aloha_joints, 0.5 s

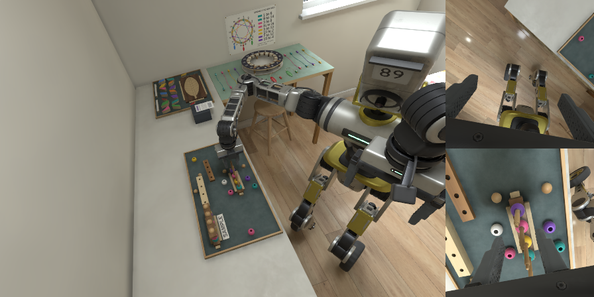R joints 110 86 -112 117 -90 87 -33, 346 -389 121, 1 0 -100, -89 45 -1, 42. L joints 157 20 -126 77 -31 103 -137, 381 130 467, 0 0 -100, 0 -100 0, 110. Torso joints 383. Base. Camera 719 132 891, -38 -58 -72, -73 66 -15
[2.744, 0.355, -2.201, 1.348, -0.541, 1.793, -2.396, 1.00, 1.913, 1.508, -1.952, 2.047, -1.573, 1.521, -0.568, 0.38, 0.383, 0.000, 0.000, 0.000]

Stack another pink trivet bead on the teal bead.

[2.744, 0.356, -2.201, 1.348, -0.541, 1.793, -2.396, 1.00, 1.938, 1.069, -1.937, 1.933, -1.424, 1.470, -0.279, 0.38, 0.383, 0.000, 0.000, 0.000]
